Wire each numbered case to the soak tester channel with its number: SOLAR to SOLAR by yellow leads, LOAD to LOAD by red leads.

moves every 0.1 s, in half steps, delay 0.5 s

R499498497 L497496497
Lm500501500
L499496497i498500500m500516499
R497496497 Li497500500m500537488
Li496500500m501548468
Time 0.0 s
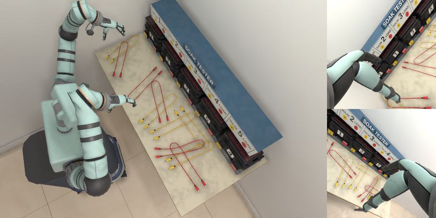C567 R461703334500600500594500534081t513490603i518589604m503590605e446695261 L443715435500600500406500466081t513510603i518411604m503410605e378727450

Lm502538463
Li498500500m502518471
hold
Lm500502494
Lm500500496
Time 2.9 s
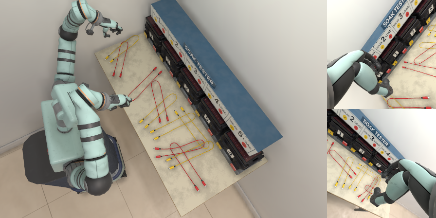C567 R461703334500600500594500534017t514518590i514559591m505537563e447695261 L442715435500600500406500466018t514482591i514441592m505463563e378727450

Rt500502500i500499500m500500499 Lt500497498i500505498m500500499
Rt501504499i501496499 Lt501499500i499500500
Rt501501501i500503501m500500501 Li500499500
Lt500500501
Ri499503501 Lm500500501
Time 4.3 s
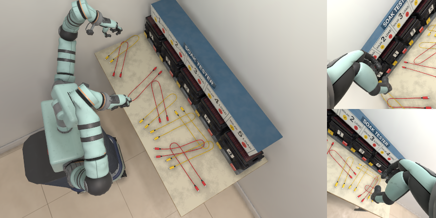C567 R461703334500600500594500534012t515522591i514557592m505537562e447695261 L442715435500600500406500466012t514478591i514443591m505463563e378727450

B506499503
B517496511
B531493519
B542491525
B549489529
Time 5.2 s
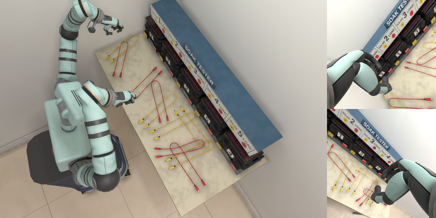C567 R468702339500600500593500538012t515522591i514557592m505537562e456695265 L446714439500600500407500462012t514478591i514443591m505463563e382726451

B517496511
hold
hold
L493494495
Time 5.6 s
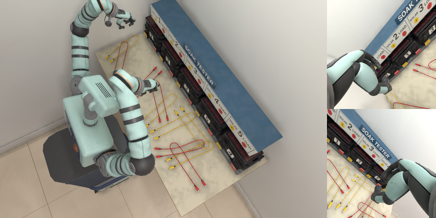C567 R491703353500600500589500546012t515522591i514557592m505537562e482695277 L459715450500600500411499454012t514478591i514443591m505463563e391726456

hold
hold
hold
hold
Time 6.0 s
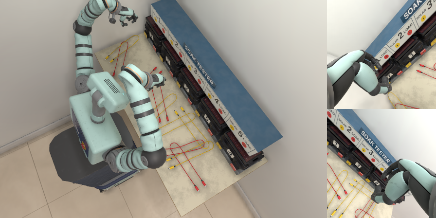C567 R495702357500600500588500548012t515522591i514557592m505537562e492695282 L461715454500600500413500451012t514478591i514443591m505463563e394726458

hold
hold
hold
hold
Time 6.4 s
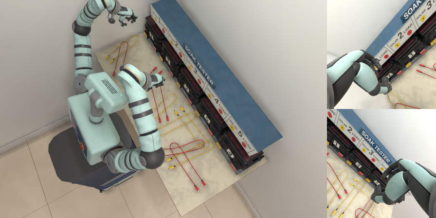C567 R495703357500600500588500548012t515522591i514557592m505537562e493695283 L461715454500600499413500451012t514478591i514443591m505463563e395726458

L504500495504502502500
L508506492507506505500
L513512490512510507500
L519520486517516512500e513498499
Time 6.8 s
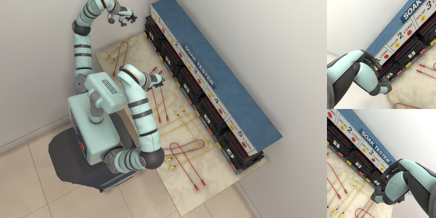C567 R495702357500600500588500548012t515522591i514557592m505537562e493695283 L460714453500600500413500451012t514478591i514443591m505463563e395726458

L526528485521520516500e514496497
L531534483525526517500e520498500
L537544481530532522500e524498500
L538552477535538524500e527498499
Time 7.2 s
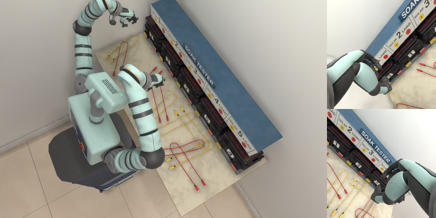C567 R495702357500600500588500548012t515522591i514557592m505537562e493695283 L462717453497600505411499455012t514478591i514443591m505463563e396727458

L542560474540544528500e531500498
L544566473543552532500e532498496
L543576471546558535500e537500496
L545586467547564538500e539500495
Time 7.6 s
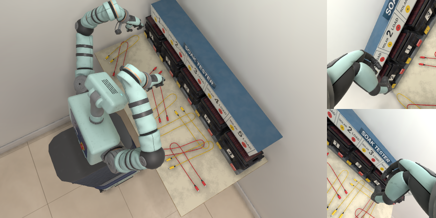C567 R495702357500600500588500548012t515522591i514557592m505537562e493695283 L468724451487597522405494470012t514478591i514443591m505463563e399726458

L548596464549574539500e542502494
L552608459548580534500e541508496
L558610456540576517500e538514499
L563598460519562495500e526520505
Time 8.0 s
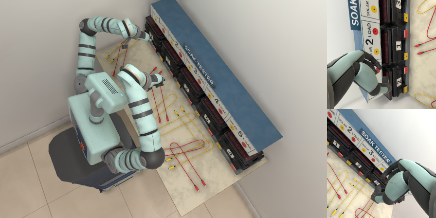C567 R495703357500600500588500548012t515522591i514557592m505537562e493695283 L477738447481580557403476501012t514478591i514443591m505463563e405725457

L569574467493542471500e513526510
L574546471469524452500e500530515
L575524478451516442500e489536519
L569506482440516441500e482540521
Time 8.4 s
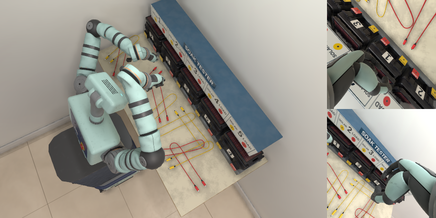C567 R495703357500600500588500548012t515522591i514557592m505537562e493695283 L490760440505549587425445535012t514478591i514443591m505463563e413725456

L556496481437520449500e479536519
L536498476439528460500e479538517
L515510471444538474500e474540519
L491524466453546488500e478534515
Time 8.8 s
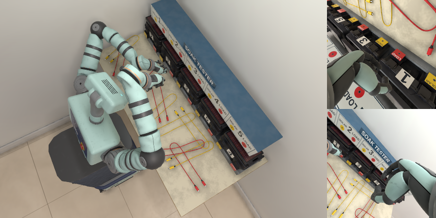C567 R495702357500600500588500548012t515522591i514557592m505537562e493695283 L509776432544551574425475562013t514478591i514443591m505463563e416732458

L465540461465554505500e479530513
L443554456487564516500e485518509
L430564450510572517500e498514506
L420570452537580516500e512512503
